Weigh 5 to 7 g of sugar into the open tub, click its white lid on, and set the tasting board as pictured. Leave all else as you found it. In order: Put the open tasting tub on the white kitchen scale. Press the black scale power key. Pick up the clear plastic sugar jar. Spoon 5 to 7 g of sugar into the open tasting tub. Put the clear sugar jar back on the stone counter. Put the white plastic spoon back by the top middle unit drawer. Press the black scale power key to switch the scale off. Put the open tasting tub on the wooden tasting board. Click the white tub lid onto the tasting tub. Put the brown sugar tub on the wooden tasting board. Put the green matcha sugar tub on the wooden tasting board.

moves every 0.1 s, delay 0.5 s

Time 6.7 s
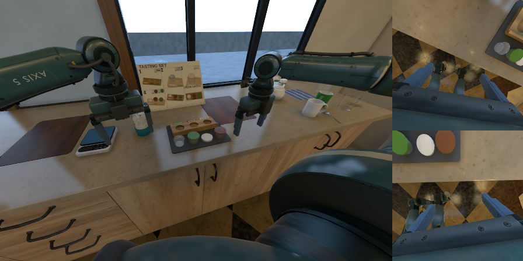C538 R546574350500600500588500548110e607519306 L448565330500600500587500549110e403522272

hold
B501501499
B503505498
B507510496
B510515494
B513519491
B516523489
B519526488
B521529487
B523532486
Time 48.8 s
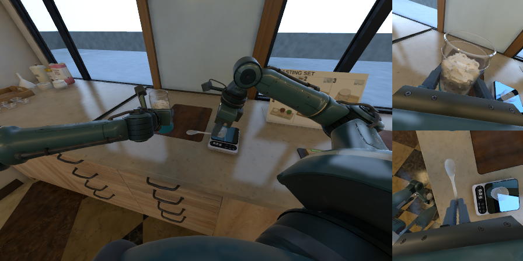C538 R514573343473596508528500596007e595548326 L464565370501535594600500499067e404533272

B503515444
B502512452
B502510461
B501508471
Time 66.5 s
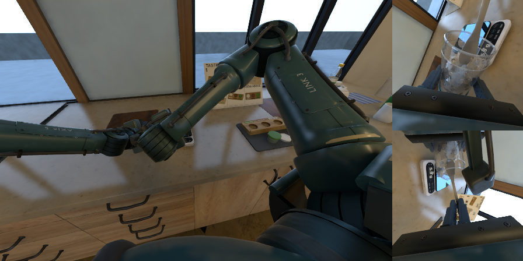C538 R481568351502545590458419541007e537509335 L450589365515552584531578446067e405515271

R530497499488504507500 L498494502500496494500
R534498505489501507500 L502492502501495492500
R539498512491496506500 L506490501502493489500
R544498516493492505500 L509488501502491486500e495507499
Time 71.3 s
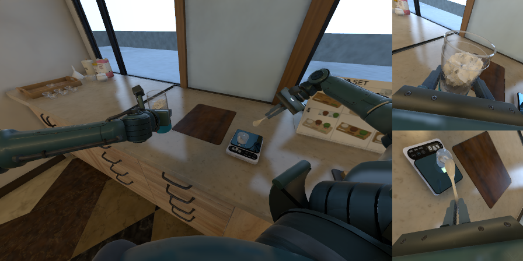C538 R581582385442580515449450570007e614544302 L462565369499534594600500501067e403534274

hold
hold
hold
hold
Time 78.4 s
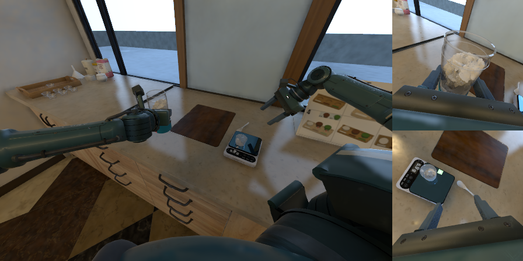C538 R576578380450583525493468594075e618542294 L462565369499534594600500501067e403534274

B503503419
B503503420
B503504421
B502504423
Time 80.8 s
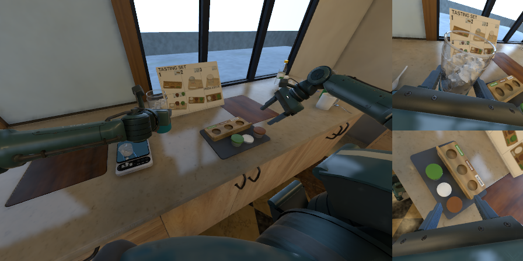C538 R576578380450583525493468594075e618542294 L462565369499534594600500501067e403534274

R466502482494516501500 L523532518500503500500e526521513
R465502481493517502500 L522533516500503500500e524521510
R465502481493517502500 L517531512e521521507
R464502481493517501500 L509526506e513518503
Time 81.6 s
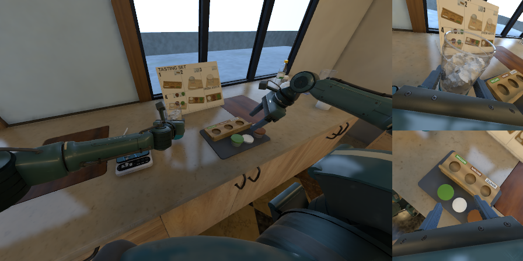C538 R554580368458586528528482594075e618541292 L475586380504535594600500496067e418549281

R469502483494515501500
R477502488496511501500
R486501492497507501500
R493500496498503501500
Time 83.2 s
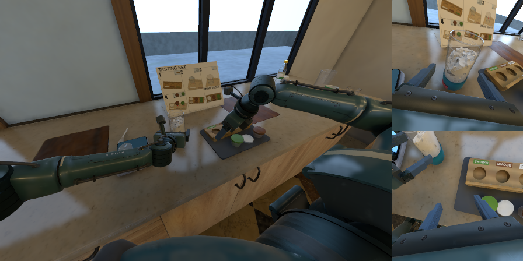C538 R522582354468591528566500575075e608540311 L474588365504535594600500496100e408550277

R448504496501500501500 L456492471494498500500e467483463
R449503496 L455492471494498500500e468480459
R449504495 L455492471494498500500
R448504495 L456492471493499500500
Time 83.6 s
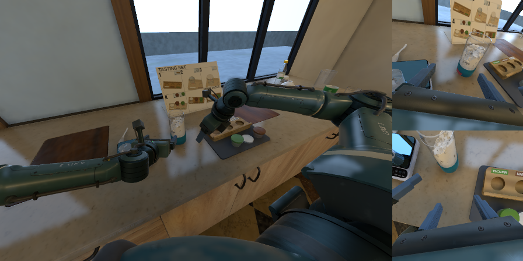C538 R504584352469591528566500575075e597540323 L461585351503540591600499497100e397545269

R449505495 L456493471493499500500
R449504496 L456492471494498500500e483484449
R451505496 L456492471494498501500e487485448
R455508496 L456492471494499501500e492490448
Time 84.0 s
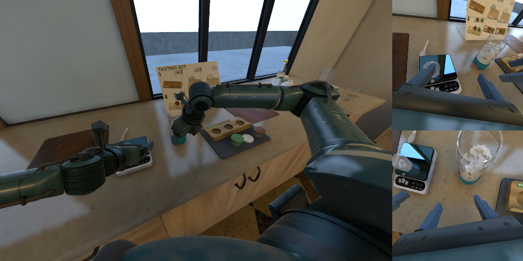C538 R479586351468591528566500575075e570539338 L439581337501549587600499500100e378536248

R468516497 L458493472494499500500e494493447
R482524499 L462493475495498500500
R493524500 L472495482496498500500
R499518500e499505500 L482497489497499500500
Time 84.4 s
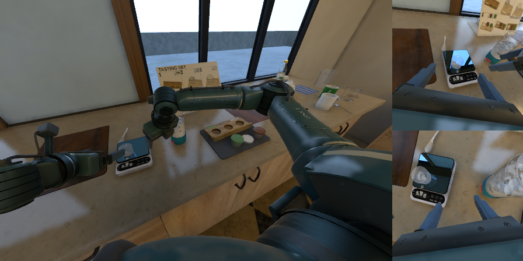C538 R456588349469591528566500575075e547540342 L420577324499557582600500502100e370530225

R500509500e501502500 L491499495
Re501501500
hold
hold
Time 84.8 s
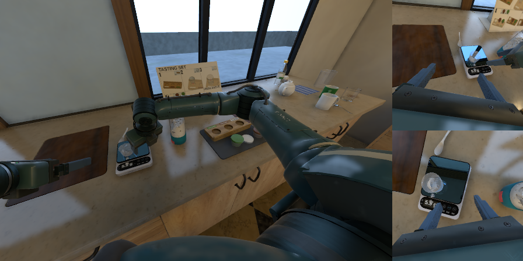C538 R447596348469591528566500575075e538543342 L405575314497562578600500504100e369528209

hold
hold
hold
R500504500
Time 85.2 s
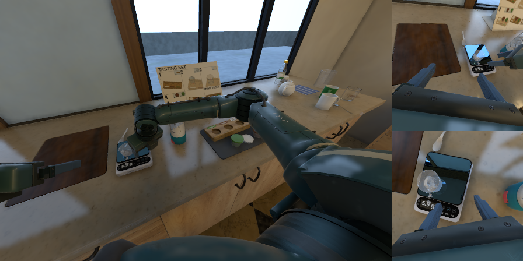C538 R447599348468591528566500575075e538544342 L402574311497564577600500504100e369529203

R500509499
R500511499
R500511499
R500508500
R500505500
R500503500
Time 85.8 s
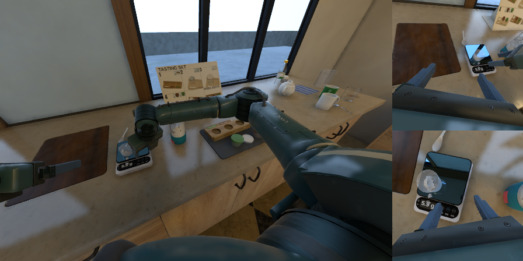C538 R447600348468591528566500575075e538545342 L402574312497564577600500504100e369529203

R500501500 L499500500
R500496500
R500490500
R500486500
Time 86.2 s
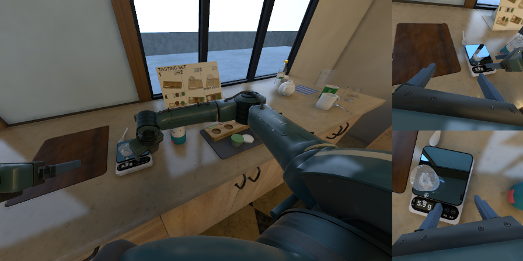C538 R446604348468591528566500575075e537547342 L402574312497564577600500504100e369529203

R500486500
R500491500
hold
hold
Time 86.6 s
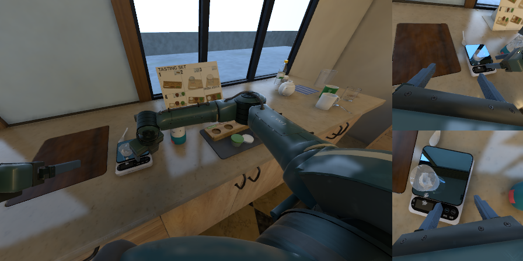C538 R446603348468591528566500575075e537546342 L401574311497564577600500504100e369529203

hold
R500488500
R498477500500500499497
R488473501498500497500e485483498 Le500499500
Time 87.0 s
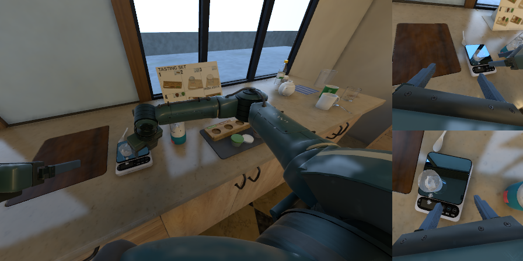C538 R446598348468591528566500575075e538544342 L401574312497564577600500504100e369529203

R476477501496500495500e470484495
R464486501494501493500e452488489 L500500500
R459496501493501491500
R467499500494500493500
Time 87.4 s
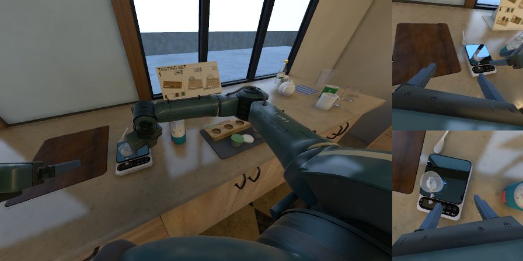C538 R446595348468591528566500575075e538544342 L401574311497564577600500504100e369529203

R479499500496500496500
R491500500
hold
hold
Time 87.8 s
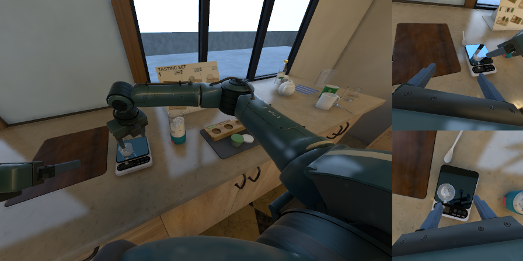C538 R434586348477595521566500575072e525537339 L401574311497564577600500504100e369528203

hold
hold
hold
hold
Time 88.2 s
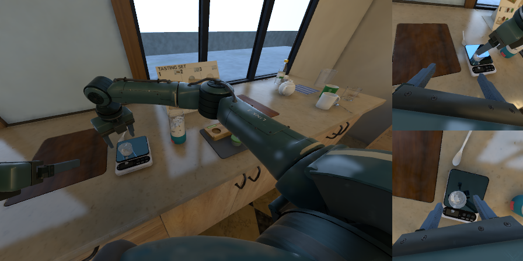C538 R426586348482597516566500575072e510536334 L402573311497564577600500504100e369528203

R500505499
R500511497
R500516497
R500518499
R500514500
R500509500
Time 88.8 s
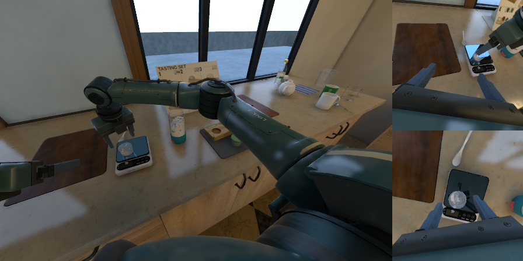C538 R426587348482597516566500575072e511537334 L402573311497564577600500504100e369528203

R500505500
hold
R500500500
R500500499500499500493
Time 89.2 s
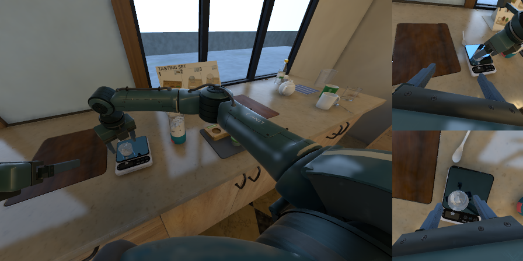C538 R426594347482597516566500575072e511540334 L402573311497564577600500504100e369528203

hold
R500500500500500500493
hold
R500500500500500500493
hold
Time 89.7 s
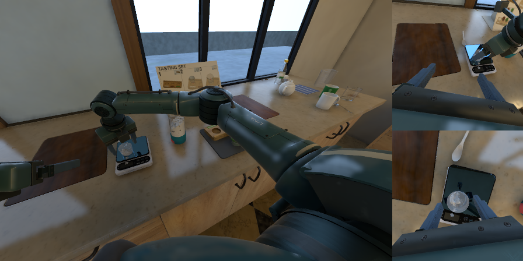C538 R426595347482597516566500575072e511541334 L401573311497564577600500504100e369528203

R500499500500500500493
hold
R500500500500500500493
hold
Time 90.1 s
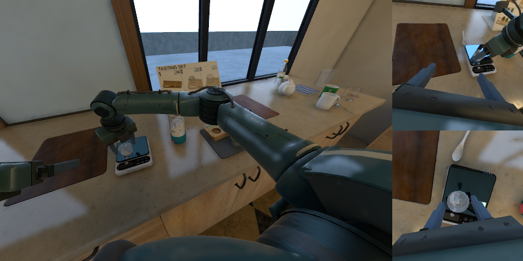C538 R426595347482597516566500575061e511541334 L402573311497564577600500504100e369528203

hold
hold
R502489500
R508480501
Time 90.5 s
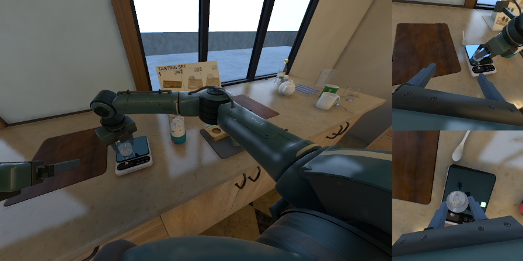C538 R426595347482597516566500575049e511541334 L402573311497564577600500504100e369528203

R524483502e525490511
R541493503e540493516 Le500495500
R550498505e550498516
R552500505e551501512 Le500503500
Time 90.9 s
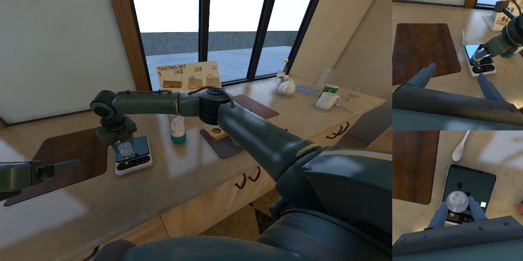C538 R427595347482597516566500575048e511540334 L402573311497564577600500504100e369528203

R552499504e551498508
R553501503
R553500504499501499500
R553499504
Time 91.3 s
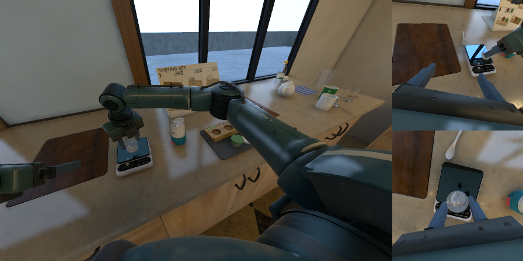C538 R436590348481597517566500575048e521539338 L401575312497564577600500504100e369528203

R553500504
R553501504
R553501505e552499485
R552500507
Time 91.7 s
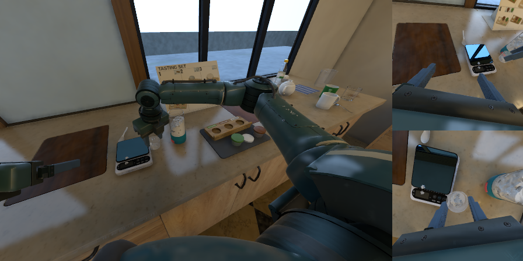C538 R459588350481597517566500575048e544537342 L402573311497564577600500504100e369528203

R550499512
R547500517
R543500524
R541500531499500499500
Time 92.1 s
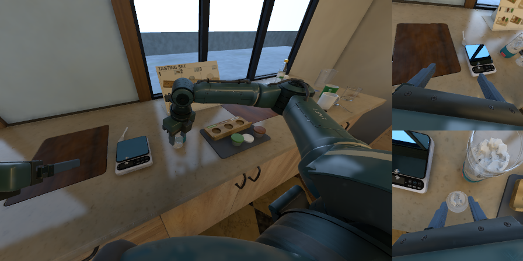C538 R486588351482597517566500575048e573538338 L401573311497564577600500504100e369528203

R540499534
R540499535
R539500535
R539500535
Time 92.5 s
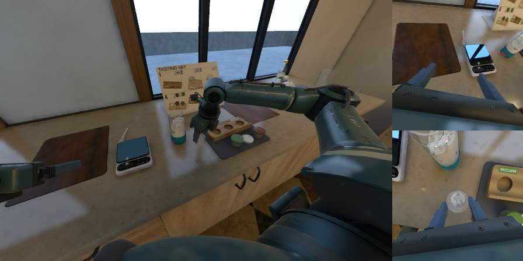C538 R505589356481597517566500575048e587540330 L402574311497564577600500504100e369528203

R539499535e506497496
R539499535e502497499
R539500535e499499502
R539500535e496501504
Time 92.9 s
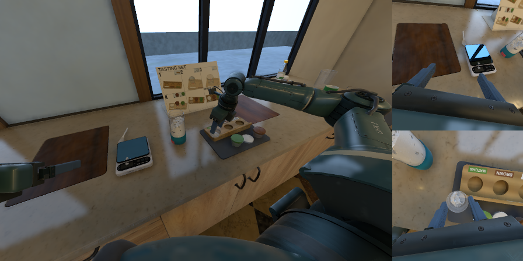C538 R522588371482597516566500575048e596541324 L402574311497564577600500504100e369528203

R538499535500500499500e492500508
R535501532e491500509
R524510522e493502506
R512518511e497503504
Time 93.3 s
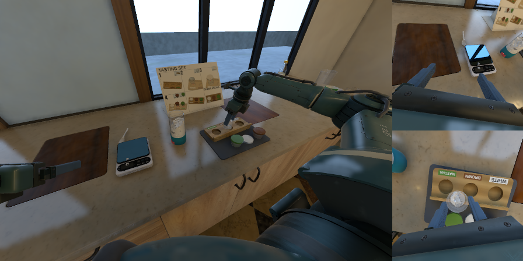C538 R542589388481597516566500575048e598541322 L401575312497564577600500504100e369529203

R503514504
hold
hold
hold
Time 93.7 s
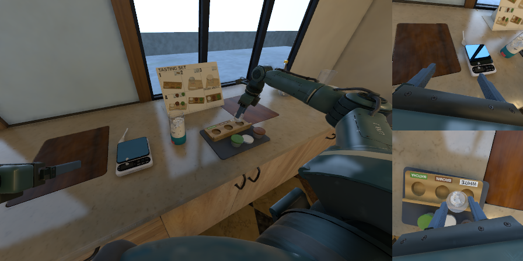C538 R558589402482597516566500575048e595541325 L402575311497564577600500504100e369529203

hold
hold
hold
R500504501
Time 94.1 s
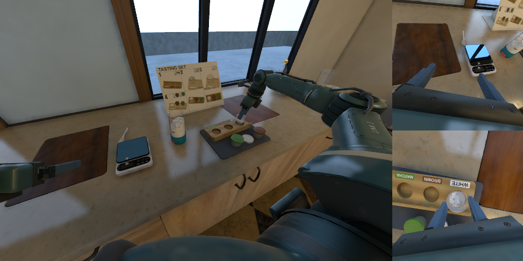C538 R560593404482597516566500575048e594541325 L402574311497564577600500504100e369528203

R500508501
R499510501
R499510501
R500509501
R500509500
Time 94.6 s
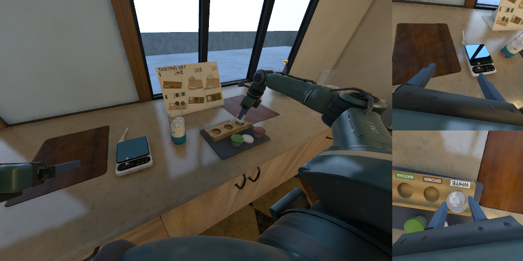C538 R559593404482597516566500575048e594541325 L401574311497564577600500504100e369528203

R500511501
R499511501499500500523
hold
hold
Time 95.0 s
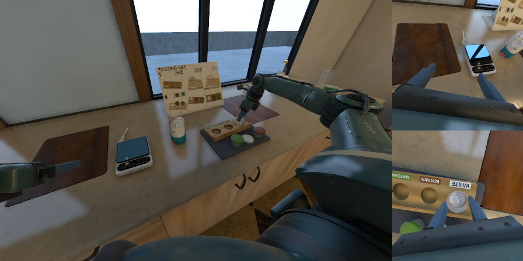C538 R559597405482597517566500575049e594542326 L402574312497564577600500504100e369528203

hold
hold
hold
hold
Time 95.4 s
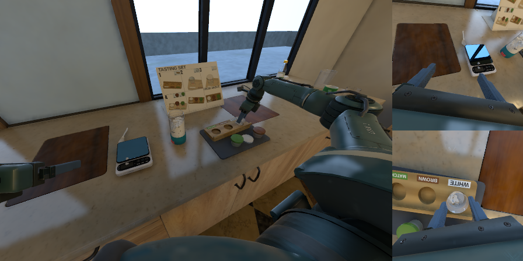C538 R559600405482597516566500575055e594543325 L401574311497564577600500504100e369528203

hold
R500490500
R500481498500499499494
R501482489499495497500
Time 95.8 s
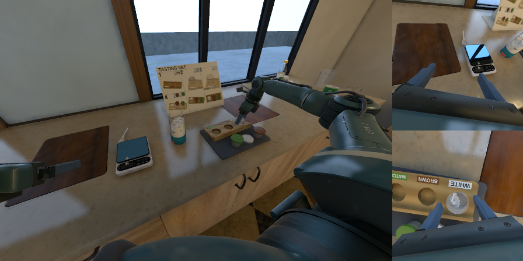C538 R559600405482597516566500575072e594543326 L402574311497564577600500504100e369528203

R503489479498490495500
R503496472497486494500
R504501468496484494500
R504503466495483493500
R504503466495483493500
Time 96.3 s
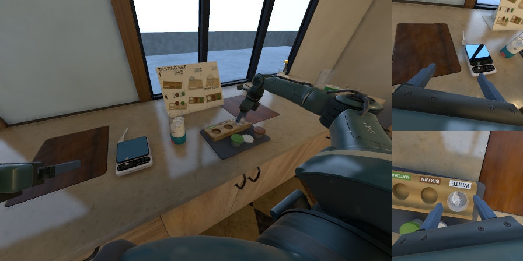C538 R559595404482597516565499576067e595542325 L402574311497564577600500504100e369528203

R503502468496484493500
R503502470497485494500
R503502477497489495500
R502501486498493497500
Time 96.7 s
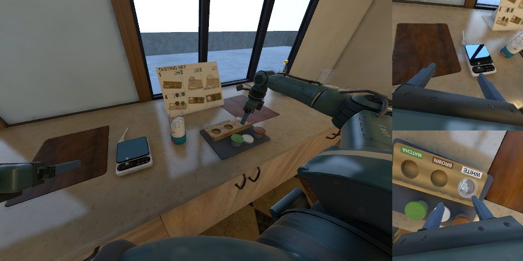C538 R560593393488599509550498587066e599541321 L402574311497564577600500504100e369528203

R500501494
hold
R500500500499500500500
hold
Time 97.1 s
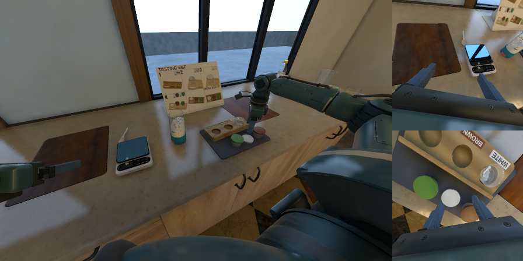C538 R562594378497600502527499596066e605541315 L402574311497564577600500504100e369528203

hold
hold
hold
R501507499
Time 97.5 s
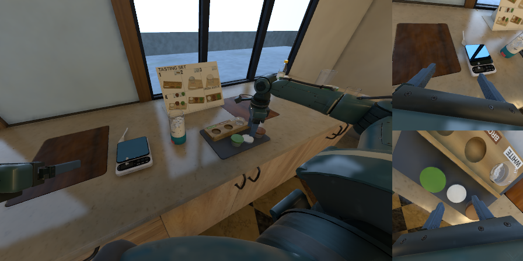C538 R562595375500600501521500598066e606541314 L402574311497564577600500504100e369528203

R501514498
R501517499
R500517499
R500517500
R500514500
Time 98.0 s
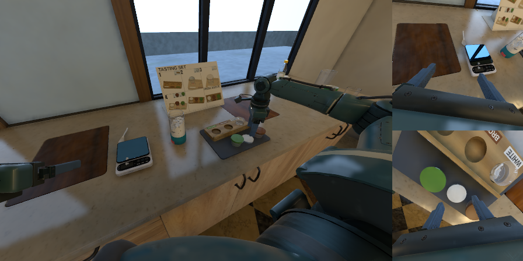C538 R562595375500600500520500598066e606541314 L402574311497564577600500504100e369528203

R500510500
R500507500
hold
hold
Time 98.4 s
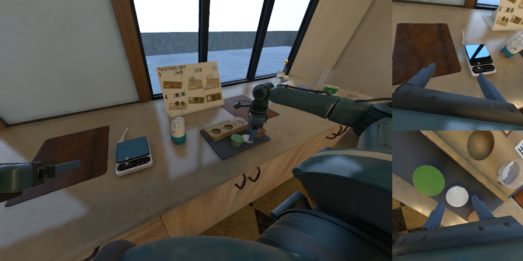C538 R563603374500600500521500598066e606542314 L402574311497564577600500504100e369528203

hold
R500502500
R500503500500500500460
R500503500500500499460
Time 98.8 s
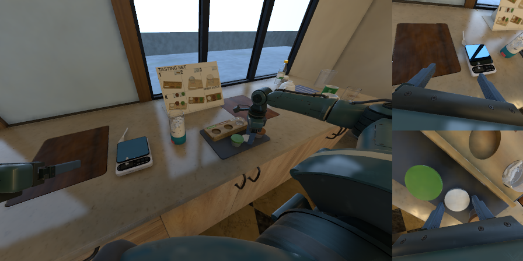C538 R563607374500600500521500598066e606543314 L402574311497564577600500504100e369528203

R499501500500500500460
R499501500500500500490
R500501500500500500490
R500501500500500500490
hold
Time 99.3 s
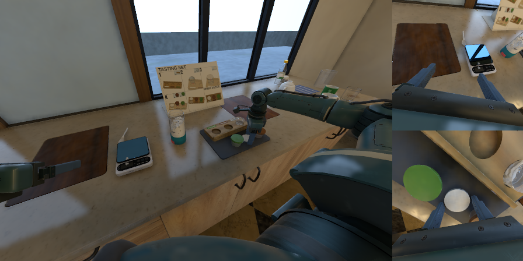C538 R563607374500600500521500598060e606543314 L402574311497564577600500504100e369528203

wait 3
R500494500
R500487500
R500475501
R500467503500501501500
R500471509501505502500
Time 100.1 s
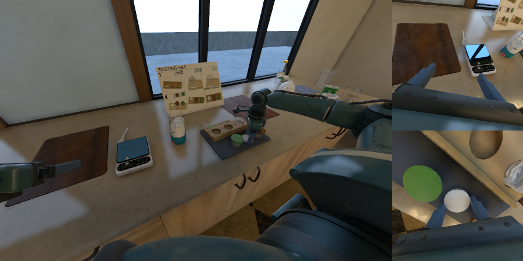C538 R563607374500600500521500598057e606543314 L402574311497564577600500504100e369528203

R499480517502509503500
R498490525503513505500e492496510
R498498531503516506500e491497512
R499502533504517507500e490500512
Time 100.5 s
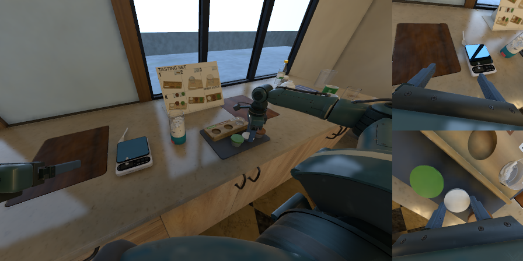C538 R563599374500600500521500598057e606542314 L402574311497564577600500504100e369528203

R499502533504517507500e490502511
R499501532504517506500e489501511
R498501530504516506500e488501511
R499502523503512504500e491500508
